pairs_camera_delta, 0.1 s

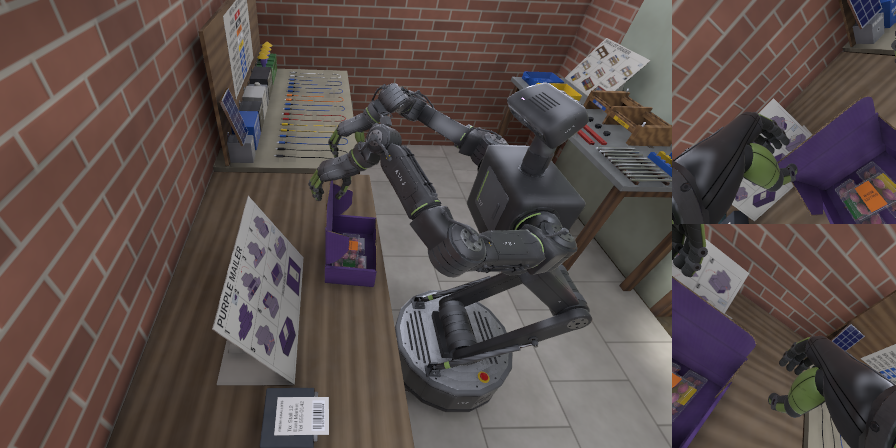R 31 -222 1134, -14 73 67, -99 -13 -6, 45, tips 15 17 124, 21 76 125, 4 77 125, -12 77 122, -28 79 109. L -16 -83 962, -13 72 68, 98 22 -4, 32, tips 15 -25 123, 21 -71 125, 4 -73 125, -12 -70 122, -28 -72 109. Base. Camera 905, 4 -73 -68

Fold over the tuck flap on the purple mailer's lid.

R: position x=+0 y=+0 z=+0 thumb thumb_x=+0 thumb_y=+0 thumb_z=+0 index index_x=+0 index_y=+0 index_z=+0 middle middle_x=+0 middle_y=+0 middle_z=+0 little little_x=+0 little_y=-1 little_z=+0 | L: position x=-2 y=+19 z=+17 rotation rx=+0.0 ry=+0.4 rz=+0.2 grip=-3 thumb thumb_x=+0 thumb_y=-1 thumb_z=+1 index index_x=+0 index_y=+3 index_z=+1 middle middle_x=+0 middle_y=+4 middle_z=+0 ring ring_x=+0 ring_y=+4 ring_z=+0 little little_x=+0 little_y=+4 little_z=+0 | base forward=+0 left=+0 turn_left=+0.0
